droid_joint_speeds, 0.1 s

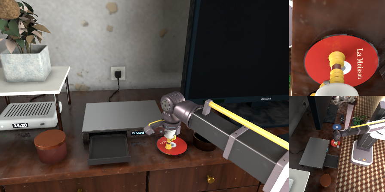R joints 55 95 98 113 0 -95 89, 442 -567 12, 0 0 -100, 58 -82 0, 0. Torso joints 690. Camera 614 97 550, -10 -90 -43, -100 9 3

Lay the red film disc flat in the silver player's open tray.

[-0.13, 0.23, 0.041, 0.039, 0.00, -0.23, 0.13, 1.00, 0.000]
